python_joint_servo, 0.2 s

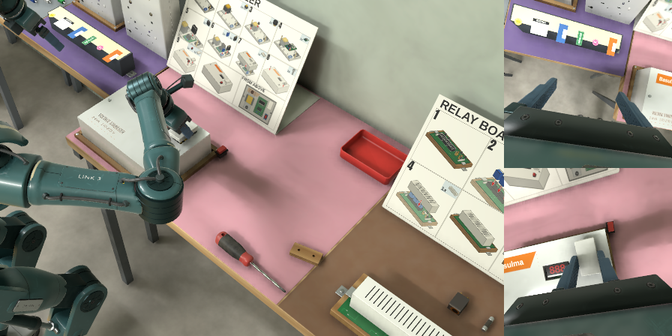R joints 78 55 -84 113 -119 77 61, 505 -228 102, 42 0 -91, 0 -100 0, 35. L joints 78 58 -68 126 -111 92 64, 447 219 183, 43 -1 -90, 0 -100 1, 110. Torso joints 318. Base. Camera -177 -1083 1214, 48 44 -76, 67 -74 0
right.servo_j([1.367, 0.957, -1.460, 1.973, -2.078, 1.342, 1.057])
right.gripper.move(0.035)
left.servo_j([1.355, 1.014, -1.183, 2.207, -1.943, 1.608, 1.123])
left.gripper.move(0.110)
torso.move(0.318)
base.move(0.000, 0.000, 0.000)

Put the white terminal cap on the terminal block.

right.servo_j([1.359, 0.956, -1.463, 1.971, -2.087, 1.335, 1.060])
right.gripper.move(0.000)
